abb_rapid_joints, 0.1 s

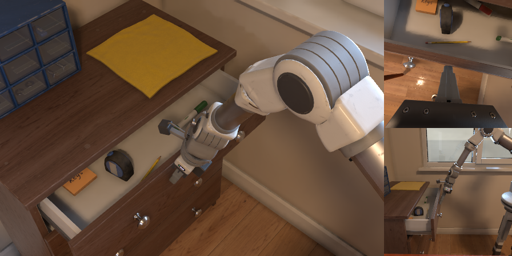R joints 5 53 -5 97 -126 -12 -66, 618 -62 87, 39 6 -92, 13 -99 -1, 0. Torso joints 236. Camera 157 380 948, 46 -50 -74, -74 -67 0
MoveAbsJ [5.1,53.3,-4.8,96.7,-126.3,-12.4,-65.5], vmax, fine, tool0;
g_MoveTo 0.0;
Set_torso [235.9];

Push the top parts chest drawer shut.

MoveAbsJ [1.0,58.8,-10.5,85.2,-127.2,-18.1,-60.6], vmax, fine, tool0;
